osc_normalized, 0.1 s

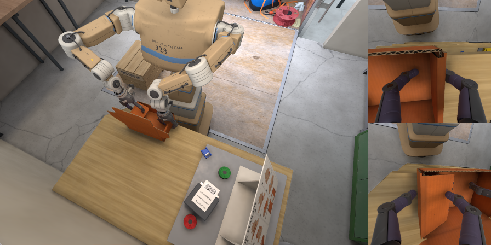R 377 -152 922, 3 28 -96, 9 96 28, 60, tips 0 -36 146, 0 41 146. L 400 49 881, 1 8 -100, 10 99 8, 43, tips 0 28 146, 0 -31 146. Base. Camera 795 301 1833, -41 -16 -90, -29 96 -4

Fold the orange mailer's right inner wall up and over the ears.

[0.003, 0.005, -0.018, -0.034, -0.004, -0.001, 0.08, 0.000, 0.018, 0.000, 0.000, 0.000, 0.000, -0.005, 0.003, 0.006, 0.000, 0.000, 0.000, 0.44, 0.000, -0.012, 0.000, 0.000, 0.008, -0.001, 0.000, 0.000, 0.000]
